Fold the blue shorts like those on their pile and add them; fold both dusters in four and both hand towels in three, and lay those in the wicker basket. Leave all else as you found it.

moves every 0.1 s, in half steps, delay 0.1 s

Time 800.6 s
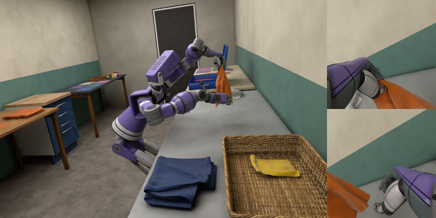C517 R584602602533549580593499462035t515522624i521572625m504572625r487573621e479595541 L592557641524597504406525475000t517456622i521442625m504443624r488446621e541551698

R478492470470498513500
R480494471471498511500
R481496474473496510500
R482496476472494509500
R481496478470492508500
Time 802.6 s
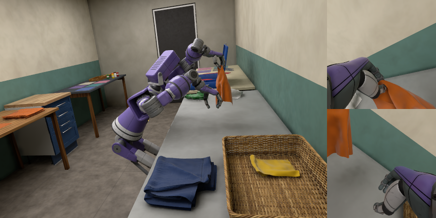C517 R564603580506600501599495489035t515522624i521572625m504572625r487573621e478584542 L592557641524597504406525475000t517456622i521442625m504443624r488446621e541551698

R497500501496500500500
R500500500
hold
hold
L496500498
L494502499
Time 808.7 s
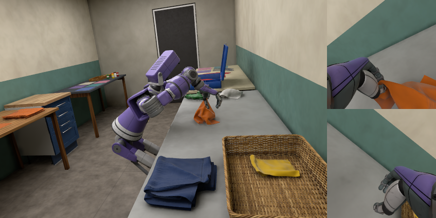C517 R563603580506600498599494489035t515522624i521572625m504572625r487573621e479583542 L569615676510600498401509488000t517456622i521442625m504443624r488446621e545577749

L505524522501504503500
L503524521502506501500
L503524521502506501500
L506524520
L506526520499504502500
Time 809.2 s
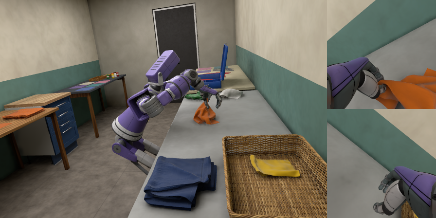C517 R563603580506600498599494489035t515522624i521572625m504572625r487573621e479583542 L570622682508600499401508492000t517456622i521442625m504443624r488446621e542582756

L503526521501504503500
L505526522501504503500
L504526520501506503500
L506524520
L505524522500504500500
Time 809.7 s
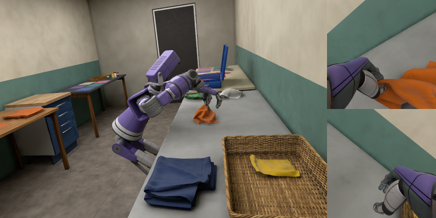C517 R563603580506600499599494489035t515522624i521572625m504572625r487573621e479583542 L572629688506600499400506497000t517456622i521442625m504443624r488446621e538587762

L503526521500504500500
L503526521499504502500
L506526520
L506524520
L504526520
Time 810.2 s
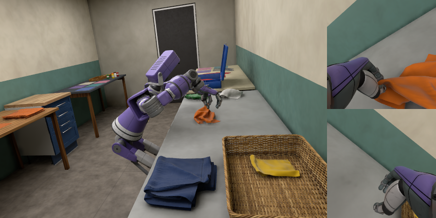C517 R563603580506600498599494489035t515522624i521572625m504572625r487573621e479583542 L573635693505600499400505499000t517456622i521442625m504443624r488446621e533592768

L503526521
L504526520
L504524520
L504524520
L503522517
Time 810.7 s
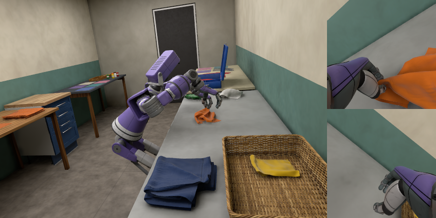C517 R563603580506600498599494489035t515522624i521572625m504572625r487573621e479583542 L574643699505600499400505499000t517456622i521442625m504443624r488446621e527596773

L503516512
L501510507
L500506504
L501504503
hold
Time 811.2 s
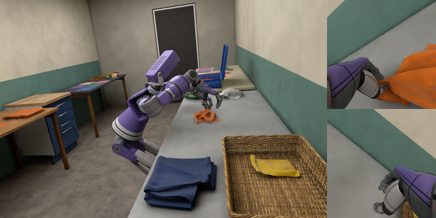C517 R563603580506600498599494489035t515522624i521572625m504572625r487573621e479583542 L574645701505600498400505499000t517456622i521442625m504443624r488446621e526597775

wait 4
Lt500493498i500507498
Lt500495498i500506498m500502499
Lt499496499
Lt499502500i499503499m500499500r499497501
Lt498508502i500499500m500498501r500495500
Lt498510502i500498501m500497501r500494500
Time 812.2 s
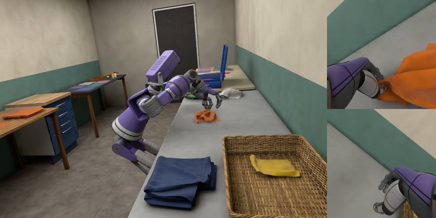C517 R563603580506600498599494489035t515522624i521572625m504572625r487573621e479583542 L574645701505600499400505499000t517456622i521442625m504443625r488445621e526597775

Lt499512502i500494501m500495501r500493500
Lt500508501m500496500
Lt500504500i500497500
Lt500501500
Lt500503500i500497500m500497500r500497500
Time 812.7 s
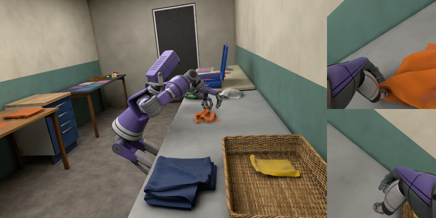C517 R563603580506600498599494489035t515522624i521572625m504572625r487573621e479583542 L574645701505600499400505499017t515469624i521437625m504437625r487436622e526597775

hold
Li500498500
hold
Lt500503500i500497500m500497500r500497500
hold
hold
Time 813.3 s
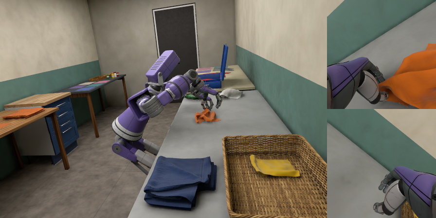C517 R563603580506600498599494489035t515522624i521572625m504572625r487573621e479583542 L574645701505600499400505499025t515473624i521433625m504433625r487432622e526597775

hold
Lt500504500i500497500m500497500r500497500
hold
Lt500503500
hold
Lt500503500i500497500m500496500r500497500
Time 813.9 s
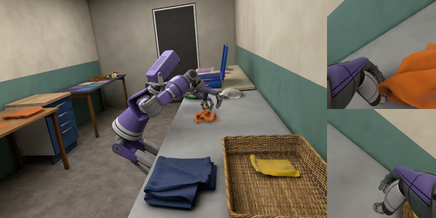C517 R563603580506600498599494489035t515522624i521572625m504572625r487573621e479583542 L574645701505600499400505499034t515478624i521429626m504429625r487428622e526597775

hold
hold
hold
R499500502 L499496502
R497502507 L500492504
R493506516502504501500 L501480507r500499500
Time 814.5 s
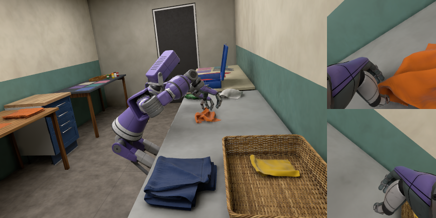C517 R563603580505600499599494489035t515522624i521572625m504572625r487573621e479583542 L574645701505600499400505499040t514480624i521426626m504425625r487425622e525597775

R490508526501506503500 L503468512
R488512536501508503500 L502456514503500499500t501501500i500499500
R484516545501510503500e513486506 L502450514
R481518551501512503500 L503446508502502501500
R480518553501510503500 L503452499499508502500
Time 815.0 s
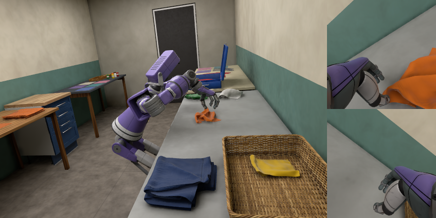C517 R560606587504600499598496483035t515522624i521572625m504572625r487573621e481582543 L575636704505600500400505499041t515481624i521425626m504425625r487425622e523595776

R481518551501508503500 L503458488501512503500t500499500i500501500r500501500
R482518549501506503500 L506460478501514503500
R484518550502506501500 L508460468501514503500m500501500
R484520550502506501500 L510464458501514503500e530476472
R486520551501506503500 L512466446501514503500t500499500i500501500r500501500
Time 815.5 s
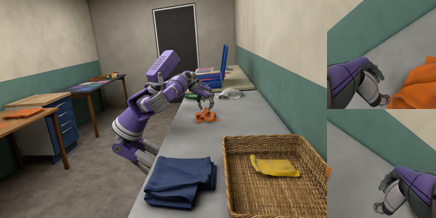C517 R555610601502600500597498476035t515522624i521572625m504572625r487573621e487579546 L576625701503600500400503509040t515481624i521426626m504425625r487425622e526591774

R485518546499506502500 L511470437501514503500
R485518546499506502500 L513474429499514502500t500498500i500502500m500501500r500501500
R485518546501508503500e536482523 L514480421499514502500t500493499i500504499m500502499
R490516542501506503500 L514486421502512501500t500498500i500502500m500501500r500501500
R491514533501504503500 L512490426502510501500t500501500i500499500e539480443
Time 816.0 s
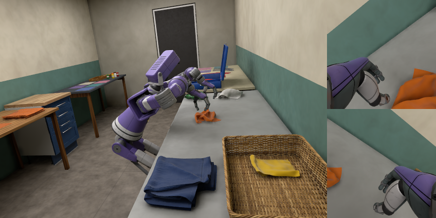C517 R551615613501600500595499470035t515522624i521572625m504572625r487573621e497576551 L579617684501600500402501522035t515478624i521428625m504427625r487426622e538585762

R494510523502504501500 L508494444500508500500i500498500
R495506515 L505496460500506500500i500499500
R498502510 L503498479
L502500492
hold
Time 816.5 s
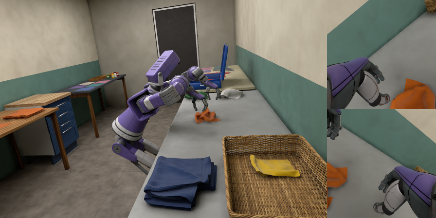C517 R549618619500600500594500467035t515522624i521572625m504572625r487573621e502574555 L581616670500600501404500528036t515479624i521428625m504427625r487427622e545582750

hold
hold
L502502496498502499500
L502504490500506500500
L504508482500512500500
L508512473500516500500
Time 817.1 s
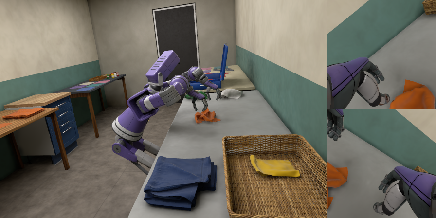C517 R549618619500600501594500467035t515522624i521572625m504572625r487573621e502574555 L582616669500600501405500531036t515479624i521428625m504427625r487427622e546582750

L510518465500522500500
L511522457500526500500
L511526457498528499500
L510530458498528499500
L510532463498530499500e510516483
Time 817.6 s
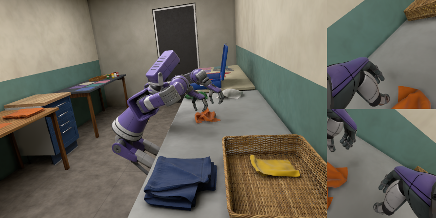C517 R549618619500600501594500467035t515522624i521572625m504572625r487573621e502574555 L585622659500600500414500551036t515479624i521428625m504427625r487427622e549585745

L509532467498530499500
L507532470498528499500
L505536476500528500500
L505538480500528500500
L503538484500526500500
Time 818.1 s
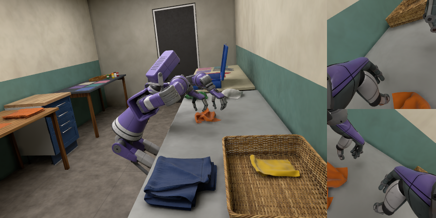C517 R549618619500600501594500467035t515522624i521572625m504572625r487573621e502574555 L587631651501600500430500572036t515479624i521428625m504427625r487427622e552591741

L503540488498516499500
L502540490
L502544492
L501544494500500500500e502516496
L502540496e501512498
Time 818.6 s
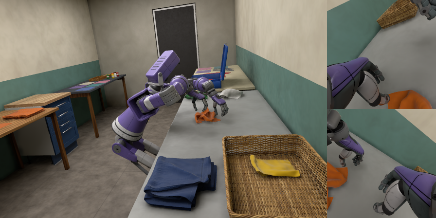C517 R549618619500600501594500467035t515522624i521572625m504572625r487573621e502574555 L587641648501600499438501578036t515479624i521428625m504427625r487427622e552597740

L501534498
L501522498
L498514499
L500506500
L500502500
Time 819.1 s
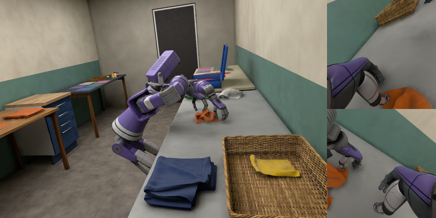C517 R549618619500600501594500467035t515522624i521572625m504572625r487573621e502574555 L587648647501600499438501578036t515479624i521428625m504427625r487427622e553600740

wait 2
L500502500
L500504500
L500506500
L500506500
L500508500
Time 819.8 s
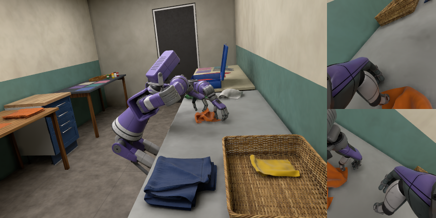C517 R549618619500600501594500467035t515522624i521572625m504572625r487573621e502574555 L587649647501600499438501578036t515479624i521428625m504427625r487427622e553601740

L500508500
L500506500
L500506500
L500508500
hold
hold
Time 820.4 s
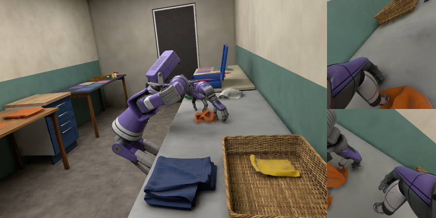C517 R549618619500600501594500467035t515522624i521572625m504572625r487573621e502574555 L587650647501600499438501578037t515479624i521428625m504427625r487427622e553601740

Lt500500501
L500506500
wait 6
L500508500499500502500
L500508500501500503500
Lt501499499
L499506502t501496499i500501500m500501500r500505500
